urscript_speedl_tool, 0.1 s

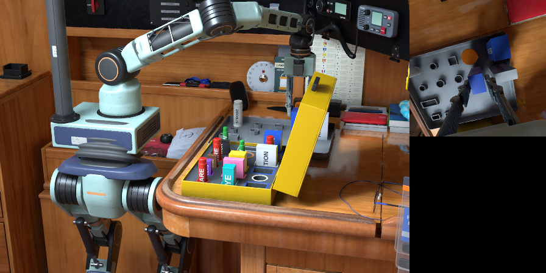R 299 621 1975, 0 100 0, 97 0 -26, 41. Base. Camera 720, 0 34 94, 100 1 0

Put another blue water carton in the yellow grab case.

speedl(in_tool([0.000, 0.000, 0.000, 0.00, 0.00, 0.00]), a=5)
rq_move(197)
set_base([0.000, 0.000, 0.00])
